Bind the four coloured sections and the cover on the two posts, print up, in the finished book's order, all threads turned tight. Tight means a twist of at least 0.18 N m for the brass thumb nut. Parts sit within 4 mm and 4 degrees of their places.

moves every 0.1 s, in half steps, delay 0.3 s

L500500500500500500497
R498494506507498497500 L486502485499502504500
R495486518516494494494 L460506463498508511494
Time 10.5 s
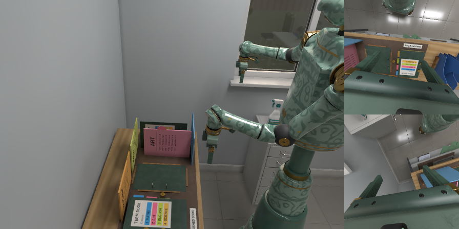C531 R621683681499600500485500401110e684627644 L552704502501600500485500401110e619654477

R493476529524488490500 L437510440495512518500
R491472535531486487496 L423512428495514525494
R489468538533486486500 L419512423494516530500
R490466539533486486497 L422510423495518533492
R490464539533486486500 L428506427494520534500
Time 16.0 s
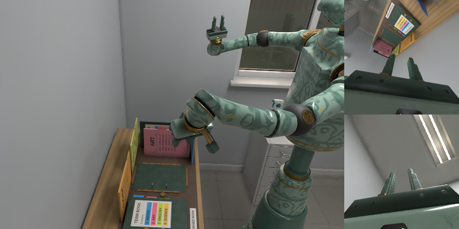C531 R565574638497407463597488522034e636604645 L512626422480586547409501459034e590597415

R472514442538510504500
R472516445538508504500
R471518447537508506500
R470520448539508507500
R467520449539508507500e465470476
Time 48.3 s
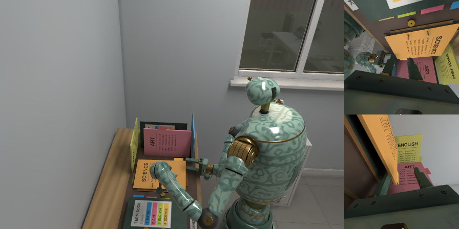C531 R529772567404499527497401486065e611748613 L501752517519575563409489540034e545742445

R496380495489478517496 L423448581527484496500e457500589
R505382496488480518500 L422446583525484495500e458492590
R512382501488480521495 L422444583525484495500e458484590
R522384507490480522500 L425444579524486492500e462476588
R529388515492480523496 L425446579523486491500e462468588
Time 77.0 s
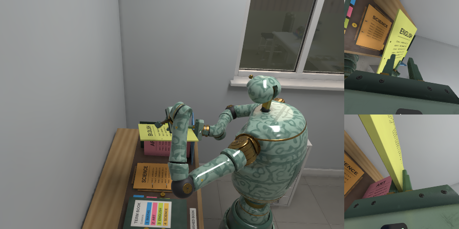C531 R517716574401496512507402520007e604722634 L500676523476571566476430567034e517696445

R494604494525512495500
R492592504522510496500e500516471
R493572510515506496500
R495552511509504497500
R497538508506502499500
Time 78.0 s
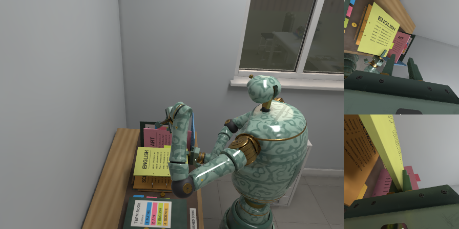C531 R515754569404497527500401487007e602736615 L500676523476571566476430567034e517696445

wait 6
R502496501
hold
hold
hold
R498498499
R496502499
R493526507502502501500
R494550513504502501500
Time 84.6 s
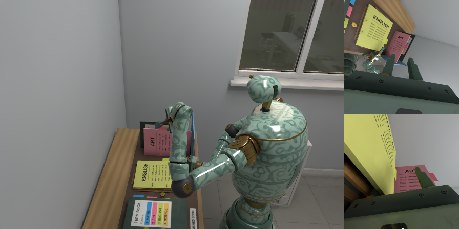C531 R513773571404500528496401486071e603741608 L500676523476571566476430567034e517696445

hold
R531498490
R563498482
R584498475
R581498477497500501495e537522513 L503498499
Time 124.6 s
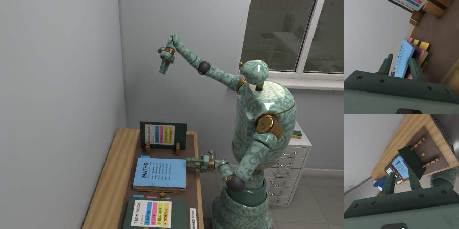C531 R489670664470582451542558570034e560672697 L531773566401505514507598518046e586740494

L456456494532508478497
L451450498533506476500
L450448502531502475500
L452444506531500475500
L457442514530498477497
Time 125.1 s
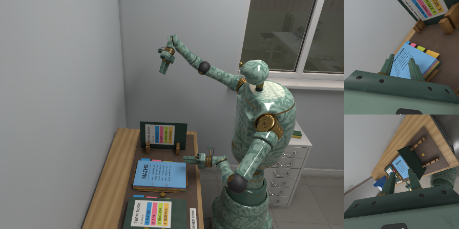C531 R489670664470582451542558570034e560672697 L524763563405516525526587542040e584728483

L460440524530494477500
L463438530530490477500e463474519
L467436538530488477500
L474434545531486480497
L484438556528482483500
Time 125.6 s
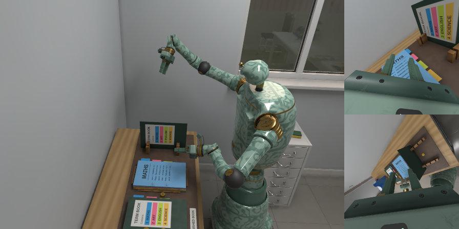C531 R489670664470582451542558570034e560672697 L512749566409529529541564566037e578718481

L490440565529478489500
L499448577529476493500
L504458583531474497500
L510468589531474504500
L516480591529474510500
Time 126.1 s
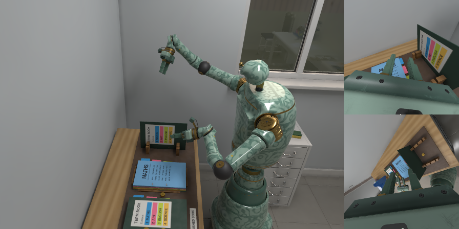C531 R489670664470582451542557570034e560672697 L506733580409535524536537586034e567718493

L520490588529476515500
L521498587528480519500
L519506578525484520500
L520510567522486517500
L517512553517490514500
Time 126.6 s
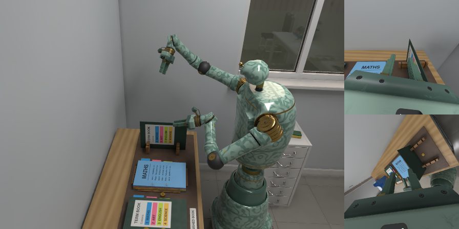C531 R489670665470582451542557570034e560672697 L509727603404524511514513598034e565731525

L514508541513492513500e512504547
L507504522507496507500
L503500507
hold
hold
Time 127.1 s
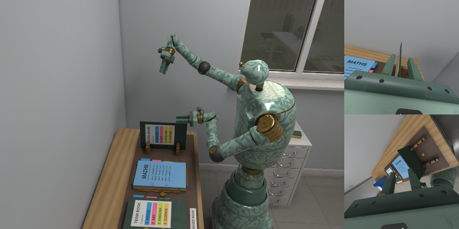C531 R489670665470582451542558570034e560672697 L513730618400509503503499600034e570736545

hold
L503524499
L503546499
L503556499
L503552499
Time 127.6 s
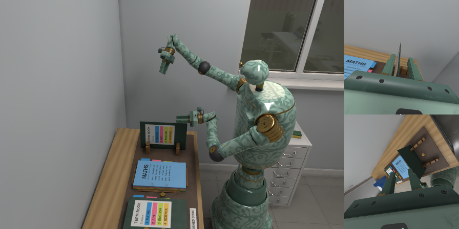C531 R489670665470582451542558570034e560672697 L513730619400509503503498600034e570736546

L503546499
L502534501
L502520501
L502506501
hold
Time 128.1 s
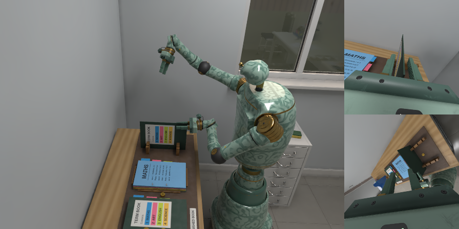C531 R489670665470582451542558570034e560672697 L514743618400509503503499600034e573739545

L500498500500500500466
hold
hold
hold
hold
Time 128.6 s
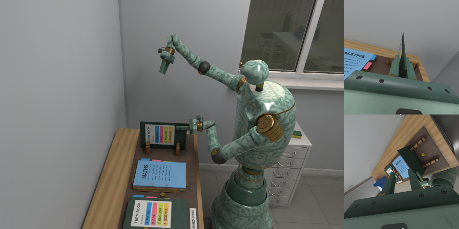C531 R489670664470582451542558570034e560672697 L514745619400509503503499600003e573740545

hold
L501466498
L502430497
L502400494e477478499
R503498499 L500396486498502503500e473474494
L495414458487504505500e470474463
L493444432473508508500
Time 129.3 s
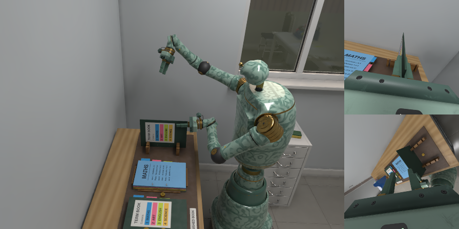C531 R489670665470582451542558570034e560672697 L514738618401510503503499600003e572739545

L493478428466506508500
L495502439462504506500
L498518450461500505500
L498522457461498505500
L498526460461498505500
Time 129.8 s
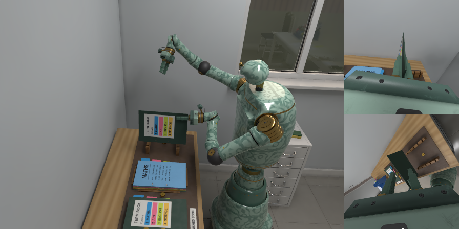C531 R489670664470582451542558570034e560672697 L513721607401508506507514599003e566733534

L500528461462500503500
L501530462462498503500
L501530462462498503500
L500532464459498504500
L500532464460498502500
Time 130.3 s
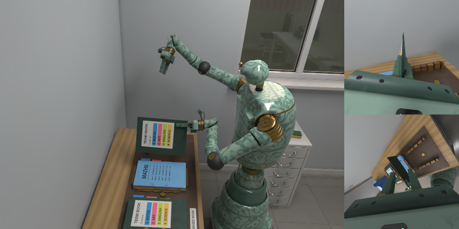C531 R489670664470582451542558570034e560672697 L512727596400507503506548587003e564730522

L500532464462498503500e495486475
L502532465462498503500
L502534465462498503500
L500536464460498502500
L500540464460498502500
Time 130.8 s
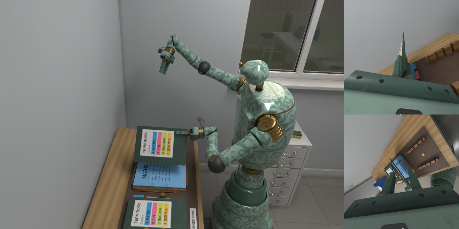C531 R489670664470582451542558570034e560672697 L512736586400506499504576565003e564728514

L502546465462496503500
L504560466462496503500
L502570468464498503500
L501574477473500501500
L500572486483500500500
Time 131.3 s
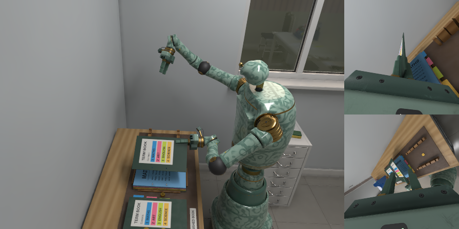C531 R489670664470582451542558570034e560672697 L512746576400503496502594535003e564726509

L502562494e507516519
L503548499
L502528501
hold
hold
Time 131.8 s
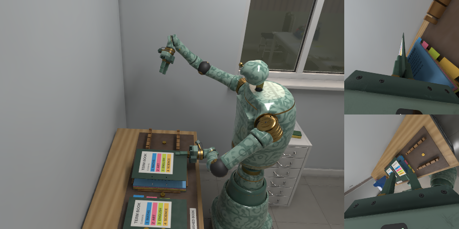C531 R489670664470582451542557570034e560672697 L513764571400501495500599515003e567730510

hold
hold
L500508493503498502500
L497518486505498503500
L499520487505498503500
L501512496
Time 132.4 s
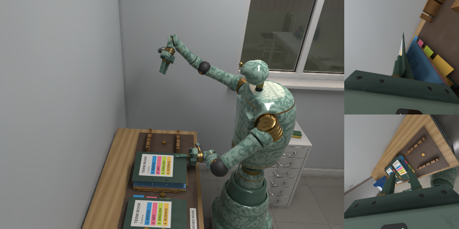C531 R489670664470582451542558570034e560672697 L513768571400502495501599515003e567731512

hold
L502500501
hold
hold
hold
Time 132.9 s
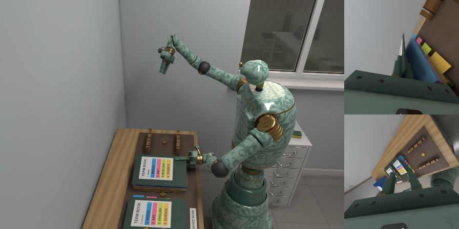C531 R489670664470582451542558570034e560672697 L512772569400501493499598519003e569733512

L501500498
L501502498500502500500
L501508498
L500512500
L500516500
L500518500
hold
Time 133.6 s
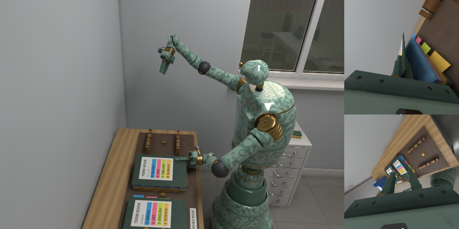C531 R489670664470582451542558570034e560672697 L512772569400501494499598518003e569733512

hold
hold
hold
hold
L500492500
L501484503
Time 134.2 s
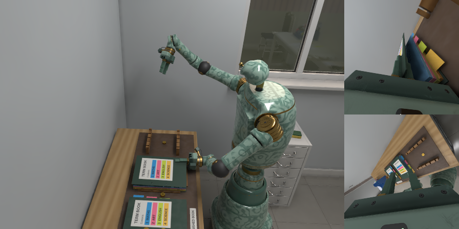C531 R489670665470582451542558570034e560672697 L512775569400499494498599516003e569734513

L502492504
L501504503
L500514500
L500510500
L500508500
hold
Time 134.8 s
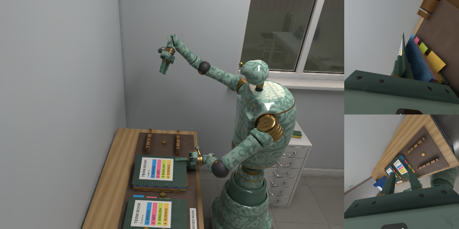C531 R489670665470582451542558570034e560672697 L513774570400501494500598519003e569734513

hold
hold
hold
L500498500500500500500
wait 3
L501500498502500501510
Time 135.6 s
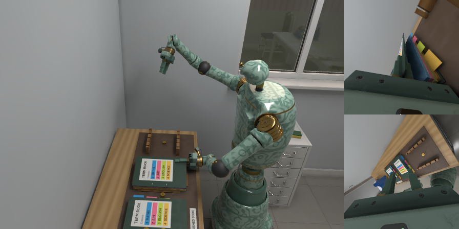C531 R489670665470582451542558570034e560672697 L512776570400501494500599516003e569734514

L501500498503500502506
L501500498504500501505
L500498500504500501500
hold
hold
L502498501500500500508
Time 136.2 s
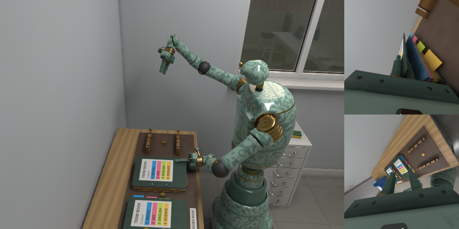C531 R489670664470582451542558570034e560672697 L512776570400501494500598518009e569734514

L500496500501500503500
L498492499501500503521
L497488498501500506500
L498496496501500506500
L499494497
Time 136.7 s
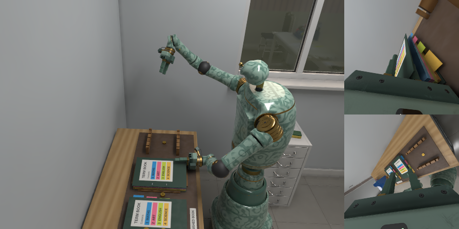C531 R489670664470582451542558570034e560672697 L512776570400501494499598519024e569734514

L502496497
L504498498501500503500
L506498499
hold
hold
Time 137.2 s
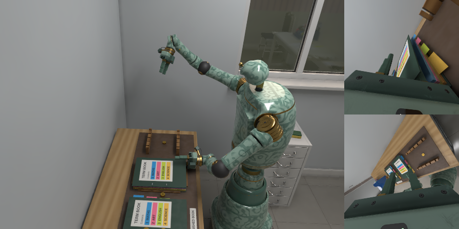C531 R489670665470582451542558570034e560672697 L512773570400498494497598519045e569734513

L510500524
L521500548
L527498560
L527494557
L520476545
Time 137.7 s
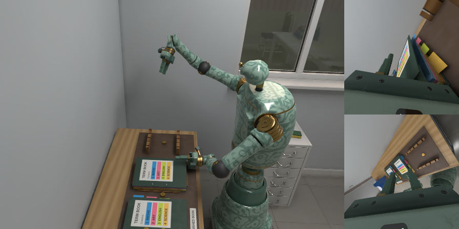C531 R489670664470582451542558570034e560672697 L513773571400497494496598520045e570735514

L514456526503500499500
L503444502511498498500
L494442477522498496500e487478465
L483456454532496492500
L477472438536494490500
